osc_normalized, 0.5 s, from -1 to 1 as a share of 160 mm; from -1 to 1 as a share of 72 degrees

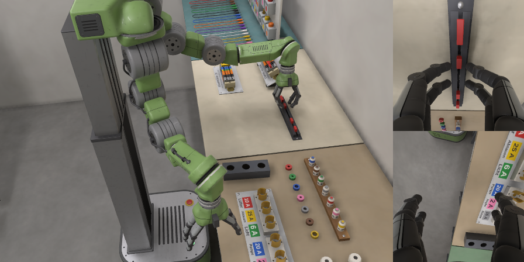R 221 -562 142, 0 0 -100, 98 22 0, 126, tips 18 -74 147, 18 74 147, -18 74 147, -18 -74 147. L 626 120 50, 0 -20 -98, 100 0 0, 25, tips 19 20 147, 18 -21 147, -18 -22 146, -18 21 146. Base. Camera 190 -1174 1057, 2 76 -65, 99 -8 -7

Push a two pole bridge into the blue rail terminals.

[0.000, 0.000, 0.000, 0.000, 0.000, 0.000, -1.00, 0.000, 0.000, 0.000, 0.000, 0.000, 0.000, 0.000, 0.000, 0.000, 0.000, 0.000, 0.000, 0.000, 0.002, -0.051, 0.000, 0.000, 0.000, 0.89, 0.000, -0.052, 0.000, 0.000, 0.047, 0.000, 0.000, 0.043, 0.000, 0.000, -0.048, 0.000, 0.000, 0.000, 0.000]
